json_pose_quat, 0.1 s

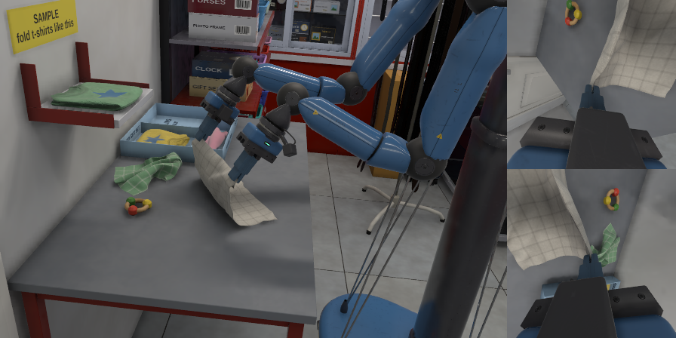R 673 -26 966, 49 28 -83, 72 41 56, 2. L 547 193 966, 52 22 -82, -72 -41 -57, 2. Base. Camera 457 1141 1443, 5 -90 -43, -99 -8 7
{"right": {"position": [0.673, -0.026, 0.966], "rotation": [0.148, 0.478, 0.827, 0.255], "gripper": 0.002}, "left": {"position": [0.547, 0.193, 0.966], "rotation": [0.241, -0.821, 0.488, -0.175], "gripper": 0.002}, "base": [0.000, 0.000, 0.000]}

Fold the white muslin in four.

{"right": {"position": [0.687, -0.018, 0.951], "rotation": [0.143, 0.480, 0.829, 0.248], "gripper": 0.000}, "left": {"position": [0.561, 0.201, 0.951], "rotation": [0.234, -0.825, 0.487, -0.168], "gripper": 0.000}}
